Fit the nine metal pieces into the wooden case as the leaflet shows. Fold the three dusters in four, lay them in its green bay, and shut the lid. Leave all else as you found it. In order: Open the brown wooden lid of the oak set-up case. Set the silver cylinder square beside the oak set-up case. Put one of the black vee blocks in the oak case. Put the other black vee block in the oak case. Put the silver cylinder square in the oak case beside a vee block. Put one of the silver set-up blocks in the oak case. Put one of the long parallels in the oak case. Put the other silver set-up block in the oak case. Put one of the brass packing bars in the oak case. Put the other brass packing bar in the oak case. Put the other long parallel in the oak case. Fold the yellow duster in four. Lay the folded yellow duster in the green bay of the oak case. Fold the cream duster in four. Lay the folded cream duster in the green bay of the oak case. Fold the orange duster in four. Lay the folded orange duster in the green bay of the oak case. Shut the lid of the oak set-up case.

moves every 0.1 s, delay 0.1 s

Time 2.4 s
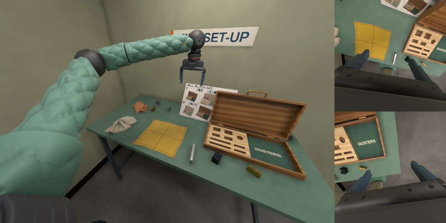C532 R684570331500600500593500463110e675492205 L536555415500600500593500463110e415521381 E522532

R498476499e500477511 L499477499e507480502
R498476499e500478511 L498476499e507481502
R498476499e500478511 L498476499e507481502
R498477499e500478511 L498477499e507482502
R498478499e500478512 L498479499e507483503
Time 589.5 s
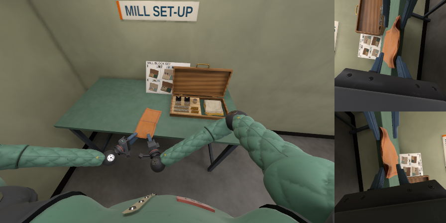C547 R468679355464517592493401516033e597621343 L446679358556517581490598485036e320593283 E503547

R501496501 L501496501
R501497502500500500497 L501497502
R501498503 L501498503
R501499504500500500497e498496503 L501499504500500501494
R501499503 L501499504
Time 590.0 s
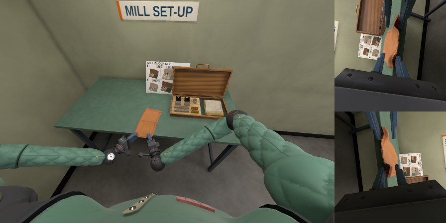C547 R468678357464517592493402516024e597620344 L446678359556518581490598485024e320592284 E503547

R501499502 L501499503
R501500501
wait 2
R501498499
hold
L501499499
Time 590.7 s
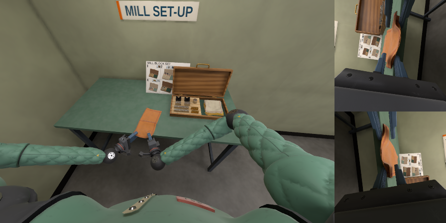C547 R468678358464518591493402516024e597619344 L446678360556518581490598485024e321592284 E503547

hold
R502498498500500501500 L501498497501499499500
R502498496 L501498496
R501498494 L501498494
R500499493501500500496 L501499494500500500496
R500499493 L501500493
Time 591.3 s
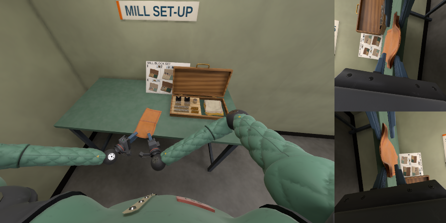C547 R468678357464517591494402516024e597619344 L446678359555517582491599486024e321593284 E503547

R500500494500500500492 L500500494500500500496
R500500495 L500500495
R501500496 L501500496
hold
hold
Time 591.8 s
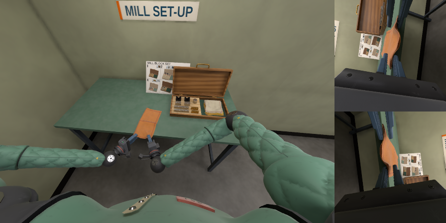C547 R468679354464517592494401516016e597621343 L446679357555517582491599486016e320593283 E503547

hold
R500500500 L500499500500500501500
R500500501 L500499502
R500500502 L500499503
R501500503500500500497e498496503 L501500503500500500497
R501501504 L501500504
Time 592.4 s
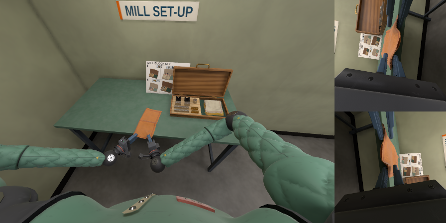C547 R468679355464517592494401516016e597621343 L446679358555517582490598486016e320593283 E503547

R501500504 L502500504
R501500502
hold
hold
hold
hold
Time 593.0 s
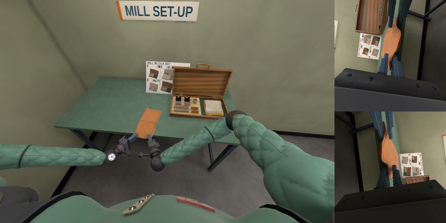C547 R468680357464517592494402516013e597620344 L446680359555517581490598486013e321594284 E503547

hold
R501499500500499500497 L501500500500500501497
R502500501500499500494 L501501501
R502501501
R501501500500500500495 L501500500500500500487
R500500499 L501501499
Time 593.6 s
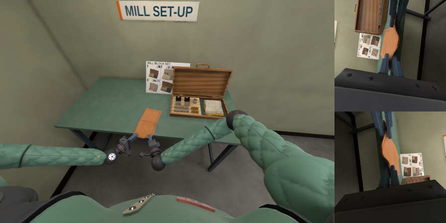C547 R468681357463517591493402516003e597620344 L446681360555518581489598485003e321594284 E503547

R500500499
hold
L501499499
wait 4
R501496499498500501500 L501495499499500500500
R501492499496500501500 L501492500497500500500
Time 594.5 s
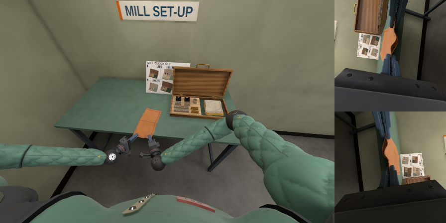C547 R468681357463518591493402516003e597620343 L446681360555518581490598485003e321594284 E503547

R501488500494500501500 L501488500494501501500
R501485501492500501500e505487506 L501485501492501501500
R501481502490500501500e507483507 L500481502489500501500
R501479503488500501500e509482507 L501479502488500501500
R502478504487500502500e511481506 L501477504487500502500
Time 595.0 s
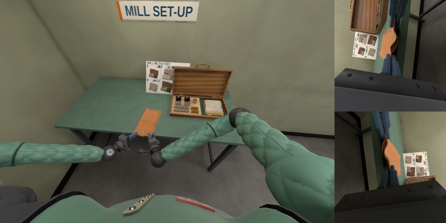C547 R468675358463528589495404528003e600616345 L446676360555528579489596474003e319588283 E503547

R502477505487500502500 L502477505487500502500
R502476507487500501500 L503476507487500502500
R503477508487500501500 L503477508487500502500
R503477510487500502500e511476507 L502477509487500501500e500474512
R502477509487500502500e509474507 L503477509487500501500e500473515
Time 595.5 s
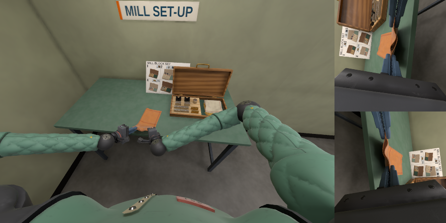C547 R469665362462547580497413549003e607606348 L447665364554547570486587453003e316577283 E503547

R502477510488500502500e509474507 L502477510487500502500e502476513
R503477509488500501500 L502477509487500502500e502478512
R503478509487500501500 L502478509487500502500e503480513
R503476509487500502500 L503477509487500501500e504480514
R503477510487499502500 L504478509486500501500e506477518
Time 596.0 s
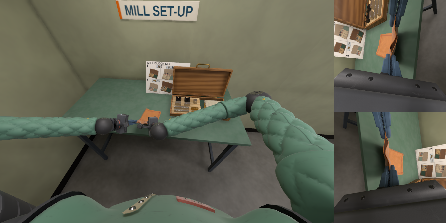C547 R469653367461562567499426568003e612592351 L447653369553563558484574434003e316564288 E503547

R503478510487499502500 L504478509486500502500e508473522
R503477510487500501500 L504477510487500502500e509470524
R504477510487500501500 L504477511487500502500
R505472512487500502500 L505473512487500501500e509479519
R507471514487500502500 L506471513486500502500e512484521
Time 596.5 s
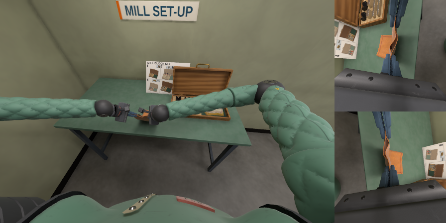C547 R470642372458575551501444583003e617578352 L448642375551575541482556419003e319551295 E503547

R508467516487500501500 L508468515486500502500e512481523
R509467517487500501500 L509466517487500501500e516478526
R510463520487500502500 L510463519487500501500
R510467518487500502500 L511466518487500502500
R510464519487500502500 L511465518487500502500
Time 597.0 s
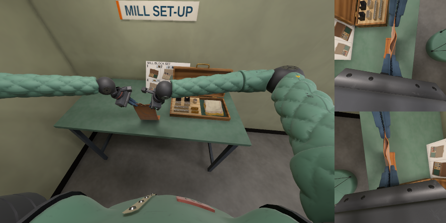C547 R474627381456584533502465594003e623562351 L452626384549584522481535408003e325541305 E503547

R511466518487500501500 L511465518487500501500
R513466517487499501500 L513466516487500501500e522485529
R515468515488499502500 L516467515487500501500e525484531
R520468515490500502500 L521468514489500501500e528483532
R526470513491500501500 L525469513491500501500e529487532
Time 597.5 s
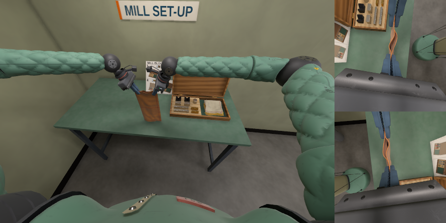C547 R480610391454588513502487599003e627553349 L458610393547588502480513403003e334532316 E503547

R532470511494500500500 L531470511495500501500e530487531
R537472509497500500500 L537471509498500501500
R541474507 L541474507499500500500
R542476505499500500500e523496484 L542476505499500500500e534489530
R543479504e523496483 L543478504499500500500e535488529
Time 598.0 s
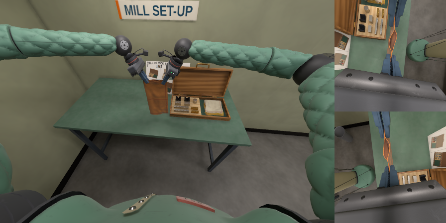C547 R496595397453588505503496600003e637549342 L473595399546589494480504402003e346524329 E503547

R544481504498500500500e524499482 L544480504499500500500e537489529
R546485503e524502481 L545484503e539492529
R547488502e524503479 L547487502e539494528
R548492500e525504477 L548491500e541496528
R548494499e524505477 L548494499e542497527
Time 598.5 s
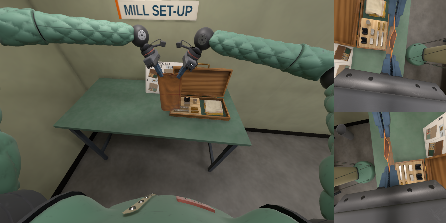C547 R518587399453588503503498600003e652547331 L496586401546589492480502402003e363516341 E503547

R547496499e523506477 L548496498e543498526
R547498498e522506477 L547497498e544499525
R547498498e521506477 L546498498e544501523
R546498498e519506477 L546498498e545502522
R546498498e517506478 L546497498e546503521
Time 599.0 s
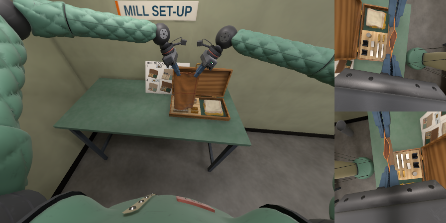C547 R543586399453588503503498600003e665548316 L520585402546589492480502402003e382512352 E503547

R546498498e516505478 L546496498e547503520
R545498498e515505479 L546497498e547504518
R545498498e514505480 L546497498e548505517
R547498498e513505479 L546498498e549506516
R546499498e511504481 L545499498e549507514
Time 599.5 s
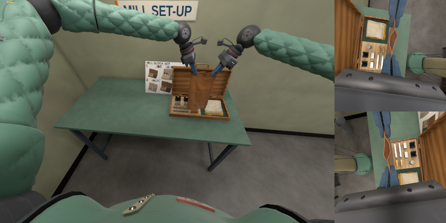C547 R567585399453588503503498600003e675549301 L545584401546589492480502402003e403510360 E503547

R546500499e510504482 L546500498e550510513
R545500499e509505483 L546500498e551511512
R546501499e508505484 L545501499e551512511
R545502499e507504485 L545502499e551513509
R540502498e506504488 L541501499e548514507
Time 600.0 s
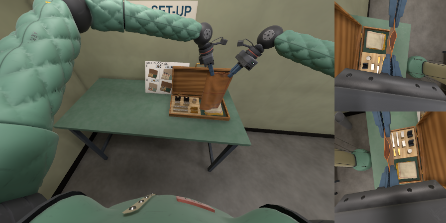C547 R591586399453588503503498600003e682551289 L568585401546589492480502402003e425510364 E503547

R534501498e504504492 L534500498e542513505
R525500499e501503497 L524499498e533512504
R516500499 L516500499
R506499499 L507499499
R501498499
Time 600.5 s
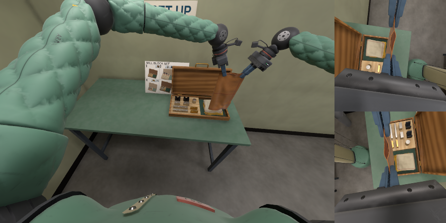C547 R607588399453588503503498600003e684551282 L584586401546589492480502402003e439512366 E503547

hold
hold
hold
hold
R498498498 L498498499
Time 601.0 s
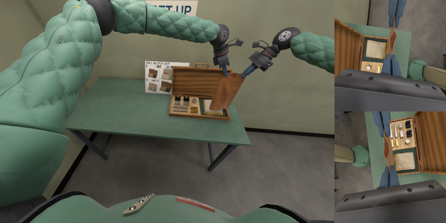C547 R608588399453588503503498600003e685551281 L586586401546588493480502402003e441512366 E503547

R497498498 L497498498
hold
R497497499
L498498499
hold
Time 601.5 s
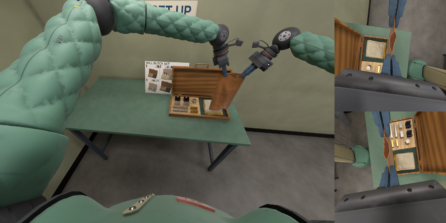C547 R608588399453588503503498600003e685551281 L585586401546588493480502402003e440512366 E503547

hold
hold
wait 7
R497500500 L499502500
R496502501 L499506502
R495506504 L498510505499500501500
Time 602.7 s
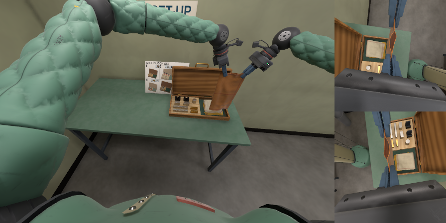C547 R607588399453588503503498600003e685551282 L585587401546589493480502402003e440513366 E503547

R496509507 L497512507
R496514509 L496514508500499500500e512517505
R497516510 L496516509e510516504
R497517510501500500500 L497516510
R498517510 L498517510501500500500
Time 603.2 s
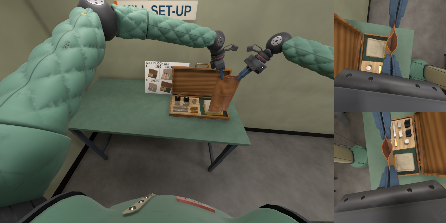C547 R606594403453588503503498600003e683553285 L584594405545589492481501402003e441517367 E503547

R499517510502500500500 L498517510502500500500
R499516511 L499517511
R500516512502500499500 L499517512502500500500
R500515513503500499500 L500515513503500500500e517518503
R500514514504501499500 L500514513504500500500
